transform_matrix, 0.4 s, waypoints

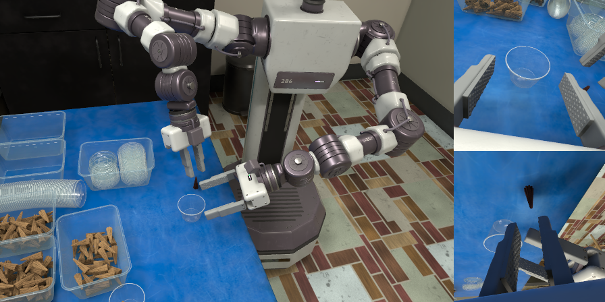R 459 -343 60, 29 21 -93, -59 81 0, 24. L 536 -322 52, 8 -93 -35, -100 -8 -1, 83. Camera 1132 -381 723, -75 12 -65, 9 99 8
right matrix: -0.754 -0.588 0.294 0.459 -0.549 0.809 0.210 -0.343 -0.361 -0.004 -0.933 0.060; gripper: 0.024
left matrix: 0.019 -0.996 0.081 0.536 -0.354 -0.083 -0.932 -0.322 0.935 -0.011 -0.354 0.052; gripper: 0.083

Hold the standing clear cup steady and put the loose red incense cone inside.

right matrix: -0.798 -0.527 0.294 0.451 -0.496 0.850 0.178 -0.344 -0.343 -0.004 -0.939 0.052
left matrix: 0.028 -0.996 0.084 0.538 -0.343 -0.089 -0.935 -0.325 0.939 -0.003 -0.345 0.051
